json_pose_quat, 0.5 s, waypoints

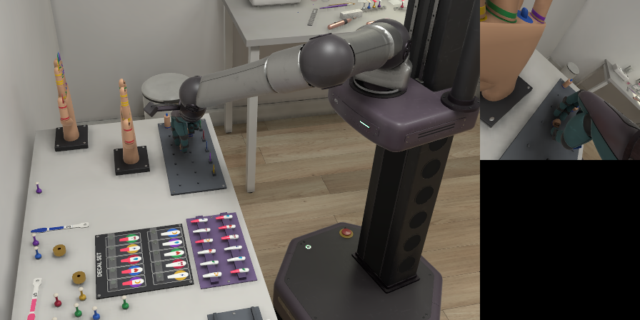R 500 -205 787, 0 0 -100, -14 -99 0, 22, tips 15 29 124, 24 65 126, 6 65 125, -10 40 66, -21 39 60. Base. Camera 922 966 1629, -37 -72 -58, -90 44 1
{"arm": {"position": [0.500, -0.205, 0.787], "rotation": [0.000, -0.998, 0.070, 0.002], "gripper": 0.022, "thumb": [0.015, 0.029, 0.124], "index": [0.024, 0.065, 0.126], "middle": [0.006, 0.065, 0.125], "ring": [-0.010, 0.040, 0.066], "little": [-0.021, 0.039, 0.060]}, "base": [0.000, 0.000, 0.000]}

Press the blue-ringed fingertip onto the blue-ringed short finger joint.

{"arm": {"gripper": 0.000, "thumb": [0.015, 0.036, 0.124], "index": [0.024, 0.053, 0.125], "middle": [0.006, 0.055, 0.125]}}
